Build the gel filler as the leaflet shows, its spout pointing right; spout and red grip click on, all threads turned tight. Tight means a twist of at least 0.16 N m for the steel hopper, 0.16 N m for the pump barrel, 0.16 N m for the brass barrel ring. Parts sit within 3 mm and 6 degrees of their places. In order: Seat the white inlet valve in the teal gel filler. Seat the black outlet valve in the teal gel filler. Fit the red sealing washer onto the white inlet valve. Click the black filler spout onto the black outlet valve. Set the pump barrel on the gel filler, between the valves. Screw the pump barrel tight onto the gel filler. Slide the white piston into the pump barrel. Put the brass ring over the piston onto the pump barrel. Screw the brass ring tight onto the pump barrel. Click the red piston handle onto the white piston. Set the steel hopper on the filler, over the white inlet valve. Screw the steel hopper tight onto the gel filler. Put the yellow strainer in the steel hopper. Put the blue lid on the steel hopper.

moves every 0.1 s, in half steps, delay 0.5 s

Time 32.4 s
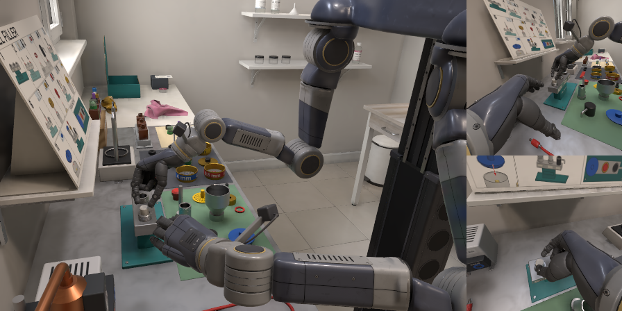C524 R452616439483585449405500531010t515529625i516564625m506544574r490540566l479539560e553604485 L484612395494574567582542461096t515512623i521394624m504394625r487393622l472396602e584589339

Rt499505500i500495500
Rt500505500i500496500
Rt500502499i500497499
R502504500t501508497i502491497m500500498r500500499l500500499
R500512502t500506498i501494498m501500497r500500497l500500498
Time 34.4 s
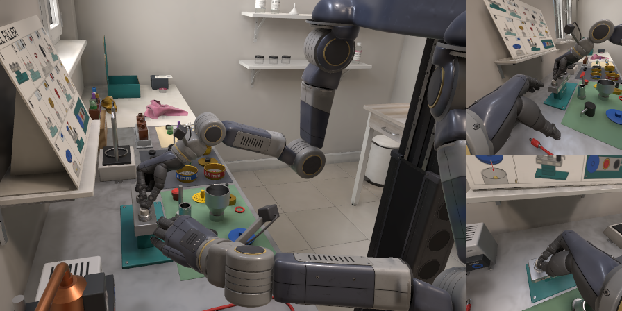C524 R452618439483584449405500531000t516538625i518548625m506544568r490542560l478540555e554604485 L484612395494574567582542461096t515512623i521394624m504394625r487393622l472396602e583589339

Rt501516495i502486495m500500499r499500499l500500499
R502492504t501512496i502489496m500500498
R507482511t501500498i500500499m500500501r500500501l501500500
R517478526t501487499i499513500m500500504l500499502
R529480547500502500500t501483500i499517500m500500505l500499504
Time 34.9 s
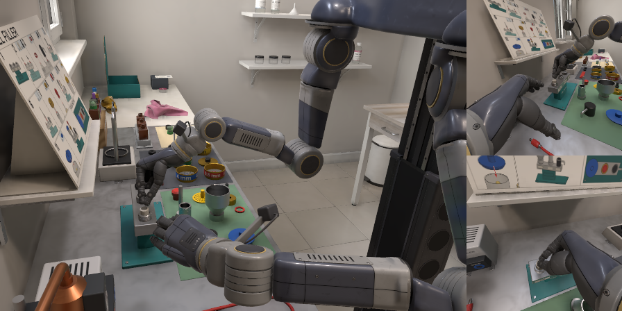C524 R452616439483585449405500531000t515540625i517552626m506544571r490541563l479540557e553604485 L484612395494574567582543461096t515512623i521394624m504394625r487393622l472396602e584589339

R542486566500506500500i499515500m500500503r500500502l500500502
R549494579500508500500i499508500r500500502l500500502
R554502584498508500500t500498500
R556506588498510500500
R556510588500510500500
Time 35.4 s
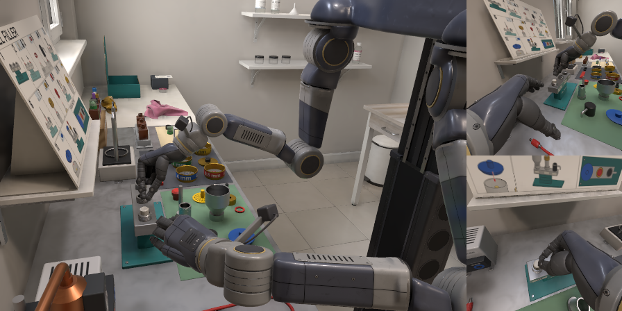C524 R453613442483585450405500531000t515539624i516554625m506544572r490541563l479539557e554604485 L484612395494574567582542461096t515512623i521394624m504394625r487393622l472396602e584589339

R554514586500510500500
R554516586500510500500
R554518586500510500500
R554520586500510500500
R554522586500510500500
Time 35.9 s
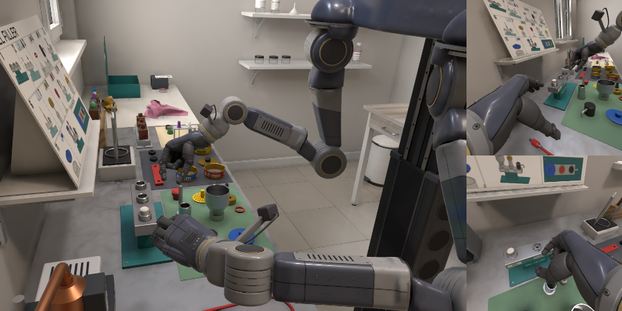C524 R466612464479584450408500538016t515525624i515569625m507544574r490541565l478539560e572603485 L484612395494574567582543461096t515512623i521394624m504394625r488393622l472396602e584589339

R552524585500510500500
R552526585500510498500
R552528585500510500500
R552530585498510500500
R552534583498510500500
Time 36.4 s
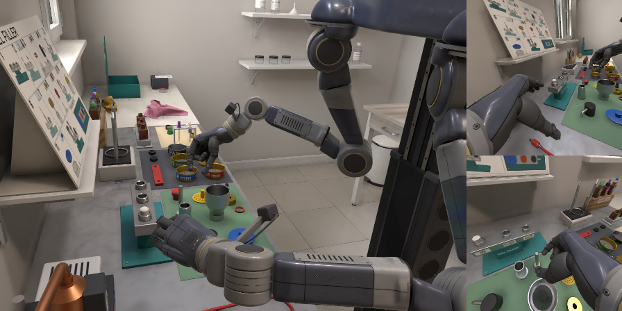C524 R481616488474584452412500547016t515525624i515569625m507544574r490541566l478539560e589598479 L484612395494574567582542461096t515512623i521394624m504394625r487393622l472396602e584589339

R549536581500510500500
R544540571500508500500
R535542560500506500500t500501500
R523538540
R510532519502502500500
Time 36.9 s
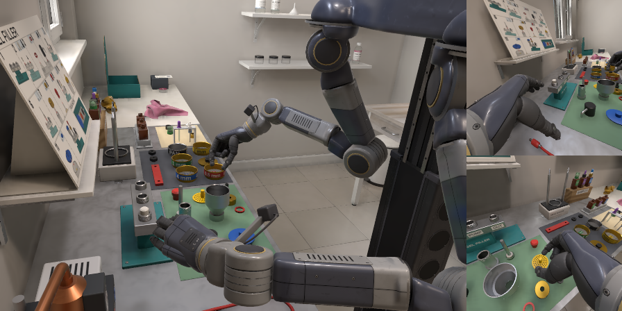C524 R495624511470584454417500555016t515525624i515569625m507544574r490541566l478539560e592596473 L484612395494574567582542461096t515512623i521394624m504394625r487393622l472396602e584589339

R505522506
R502510500
hold
hold
hold
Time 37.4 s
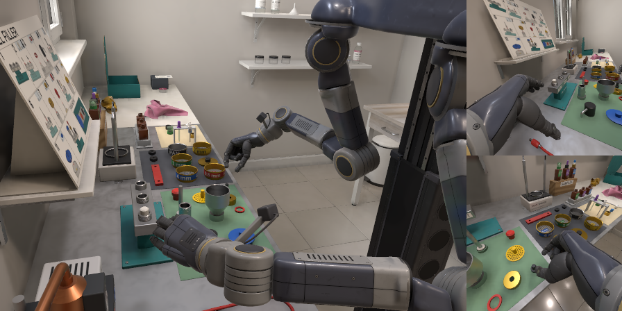C524 R505634529467583456421500561015t515526624i515569625m507544574r490541566l478539560e586599473 L484612395494574567582542461096t515512623i521394624m504394625r487393622l472396602e584589339

R498506496
R495516489
R492524483
R490530483498502500500
R488528483
R490526487
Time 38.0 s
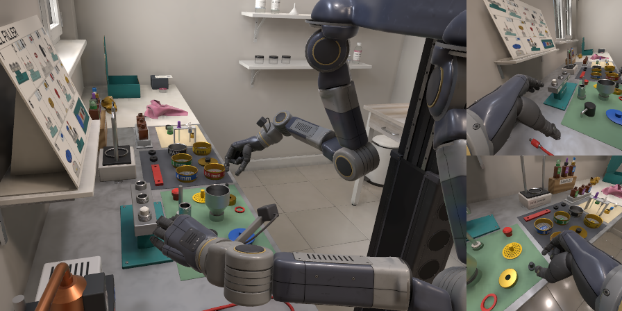C524 R505638529467584457421500561015t515526624i515569625m507544574r490541566l478539560e586599472 L484612395494574567582542461096t515512623i521394624m504394625r488393622l472396602e584589339

R495520491
R497514492
R497508494
hold
hold
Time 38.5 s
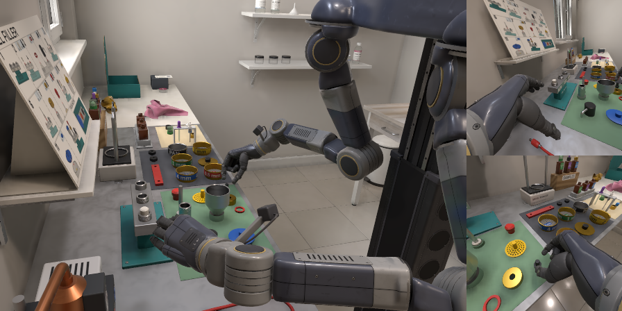C524 R503644525466583456421500562015t515526624i515569625m507544574r490541566l478539560e588598472 L484612395494574567582542461096t515512623i521394624m504394625r487393622l472396602e584589339

hold
Rt500505500i500496500
hold
Rt500505500i500496500
Rt500504500i500496500
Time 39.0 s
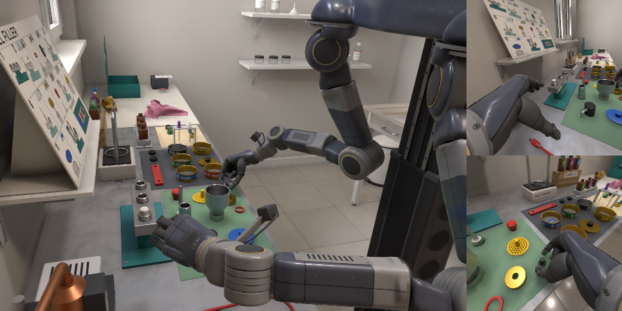C524 R501648523466583456421500562015t515526624i515569625m507544574r490541566l478539560e589597472 L484612395494574567582542461096t515512623i521394624m504394625r488393622l472396602e584589339

Rt500504500i500496500
Rt500504500i501495500
Rt500504500i501495500
Rt500505500i501495500
Rt500501500i500497500
Rt500506498i500494498m500500499l501500499
R502500502t501511496i502489496m500500497r500500497l501500497
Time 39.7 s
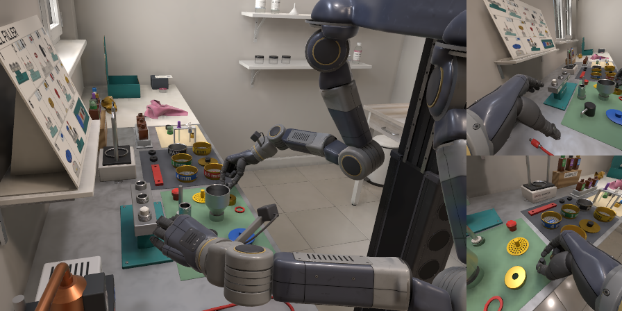C524 R501648523466583456421500562005t515533625i515563626m507544574r490541566l478539560e589597472 L484612395494574567582542461096t515512623i521394624m504394625r487393622l472396602e584589339

Rt501516494i502485494
R500492500m500500497l501500497
R500478500t501516494i502484494m500500497r500500497l501500497
R491462493i503484494m500500497
R478448482500498500500t502516494m500500497r500500497l500500498
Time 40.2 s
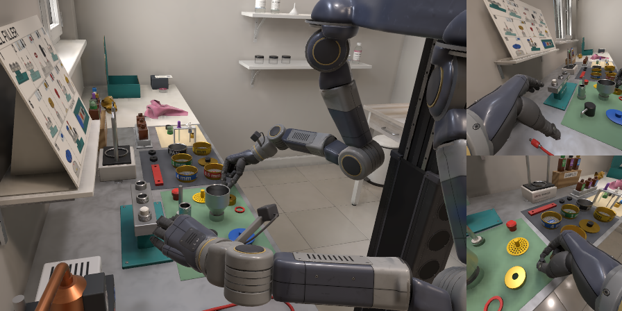C524 R501648523466583456421500562000t515536625i516558626m507544574r490541565l479539560e589597472 L484612395494574567582542461096t515512623i521394624m504394625r487393622l472396602e584589339

R462442468i503483493m500500497r500500497l500500498
R447438456502498500500t502517494m500500497l500500498
R436440449502496502500m500500497r499501497l500501498
R431444445502496502500m500500497
R429450444502496500500
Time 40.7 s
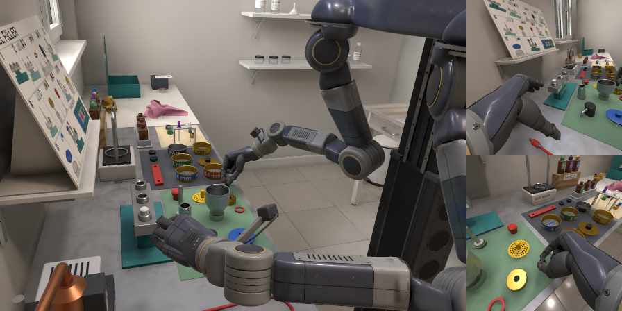C524 R500643523466583457421500562000t515537624i516558625m507544570r490541561l479539555e590597472 L484612395494574567582542461096t515512623i521394624m504394625r487393622l472396602e584589339

R429452444m500501498r500501499l500501499
R427454444500498502500
R427458442502496502500
R427462440502496502500
R425464440
